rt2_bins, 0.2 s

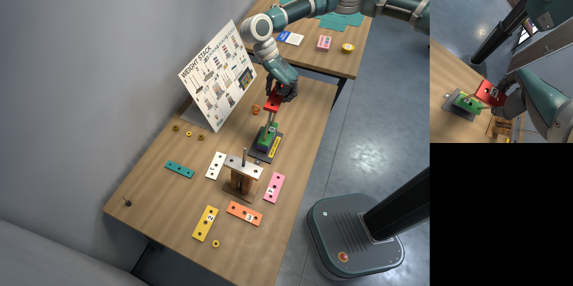R 465 -294 286, 7 12 -99, -81 58 1, 38, tips 15 12 125, 24 64 126, 6 65 126, -10 41 58, -20 38 54. Base. Camera 738 251 868, -6 -56 -82, -99 15 -4

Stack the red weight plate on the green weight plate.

0 128 128 122 128 128 128 194 128 128 128 128 128 128 128 128 128 128 128 128 128 128 128 128 128 128
